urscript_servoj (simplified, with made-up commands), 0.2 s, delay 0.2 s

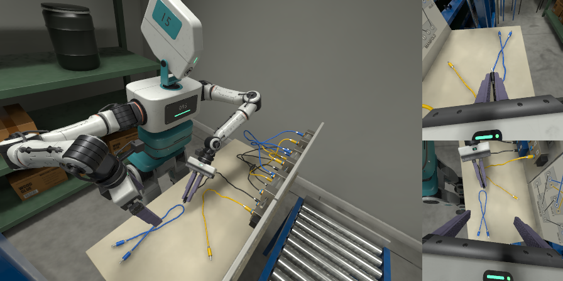R joints 125 84 -100 100 119 -99 -51, 390 -382 251, 11 39 -91, 97 -26 0, 128. L joints 101 9 -116 109 57 -23 46, 375 -180 68, 13 -70 -70, -98 -18 0, 12. Torso joints 370. Base. Camera 703 -580 764, -44 68 -59, 77 62 14
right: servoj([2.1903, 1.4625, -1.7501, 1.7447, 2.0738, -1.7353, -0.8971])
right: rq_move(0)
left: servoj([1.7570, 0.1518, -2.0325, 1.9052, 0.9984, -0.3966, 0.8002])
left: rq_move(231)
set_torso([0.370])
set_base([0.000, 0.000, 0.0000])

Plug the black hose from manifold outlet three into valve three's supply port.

left: servoj([1.7691, 0.2092, -1.9502, 1.9749, 0.9642, -0.5878, 0.9637])
left: rq_move(255)
set_base([0.000, 0.000, 0.0002])
